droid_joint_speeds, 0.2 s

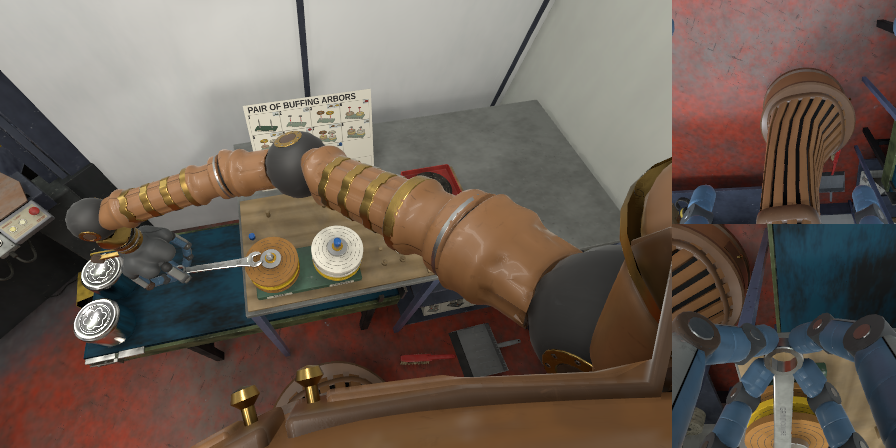R joints -19 67 -94 62 -109 86 -42, 531 286 171, -2 -16 -99, 60 -79 12, 23, tips 0 -20 177, 19 0 177, 1 23 178, -24 -1 178. L joints 43 72 94 129 107 98 -136, -32 668 359, 0 0 -100, 82 58 0, 195, tips 0 110 179, 110 0 179, 0 -110 179, -110 0 179. Torso joints 641. Base. Head -17 60. Camera 100 -13 989, 47 -15 -87, -29 -96 0

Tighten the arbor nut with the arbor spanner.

[0.00, -0.03, -0.02, -0.03, -0.01, -0.04, -0.02, 0.96, 0.000, 0.000, 0.000, 0.000, 0.000, 0.000, 0.000, 0.000, 0.000, 0.000, 0.000, 0.000, 0.00, 0.00, 0.00, 0.00, 0.00, 0.00, 0.00, 0.00, 0.000, 0.000, 0.000, 0.000, 0.000, 0.000, 0.000, 0.000, 0.000, 0.000, 0.000, 0.000, 0.000, 0.000, 0.000, 0.00, 0.00, 0.00]
